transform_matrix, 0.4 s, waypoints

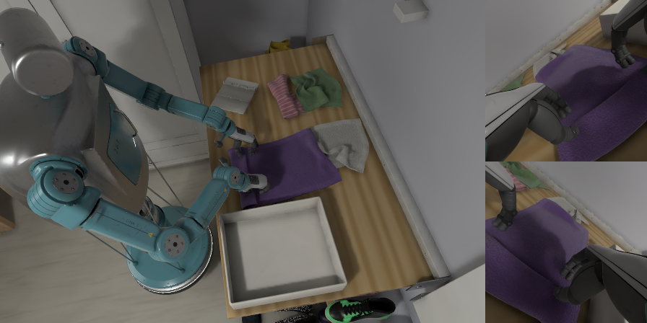R 505 -90 818, -9 12 -99, 100 1 -9, 25, tips 15 27 124, 21 67 125, 4 67 126. L 499 82 820, -10 -12 -99, -100 1 10, 27, tips 15 -26 124, 21 -68 125, 4 -68 125. Base. Camera 465 -670 1915, 1 55 -84, 98 -18 -11
right matrix: 0.006 0.996 -0.092 0.505 0.993 0.005 0.120 -0.090 0.120 -0.092 -0.989 0.818; gripper: 0.025; thumb: 0.015 0.027 0.124; index: 0.021 0.067 0.125; middle: 0.004 0.067 0.126
left matrix: 0.003 -0.995 -0.098 0.499 -0.993 0.009 -0.118 0.082 0.118 0.097 -0.988 0.820; gripper: 0.027; thumb: 0.015 -0.026 0.124; index: 0.021 -0.068 0.125; middle: 0.004 -0.068 0.125
base: 0.000 0.000 0.000

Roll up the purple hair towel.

right matrix: 0.002 1.000 0.020 0.493 0.993 -0.004 0.119 -0.090 0.119 0.020 -0.993 0.836; gripper: 0.039; thumb: 0.015 0.018 0.124; index: 0.021 0.076 0.125; middle: 0.004 0.076 0.126
left matrix: 0.005 -1.000 0.022 0.489 -0.992 -0.007 -0.122 0.082 0.122 -0.022 -0.992 0.837; gripper: 0.041; thumb: 0.015 -0.017 0.124; index: 0.021 -0.077 0.125; middle: 0.004 -0.077 0.125
